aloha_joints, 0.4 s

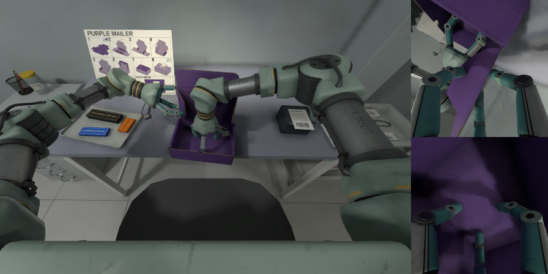R joints 92 11 -109 94 -113 84 126, 472 2 767, 0 1 -100, -38 93 1, 73, tips 0 -45 146, 39 22 146, -39 22 146. L joints 73 41 -80 74 -54 77 42, 546 90 893, -13 -93 -34, 54 23 -81, 49, tips 0 29 147, 33 -20 147, -26 -15 146. Torso joints 263. Base. Head 0 53. Camera 98 1 1290, 60 0 -80, 0 -100 0
[1.272, 0.711, -1.397, 1.291, -0.937, 1.338, 0.740, 0.35, 0.000, 0.029, 0.147, 0.033, -0.020, 0.147, -0.026, -0.015, 0.146, 1.607, 0.192, -1.897, 1.633, -1.975, 1.471, 2.192, 0.52, 0.000, -0.045, 0.146, 0.039, 0.022, 0.146, -0.039, 0.022, 0.146, 0.263, 0.000, 0.000, 0.000, 0.000, 0.925]

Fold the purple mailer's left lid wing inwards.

[1.267, 0.711, -1.395, 1.319, -0.934, 1.305, 0.768, 0.28, 0.000, 0.021, 0.147, 0.033, -0.019, 0.146, -0.020, -0.011, 0.147, 1.592, 0.182, -1.912, 1.629, -1.995, 1.462, 2.209, 0.56, 0.000, -0.045, 0.146, 0.039, 0.027, 0.148, -0.043, 0.027, 0.147, 0.263, 0.000, 0.000, 0.000, 0.000, 0.925]
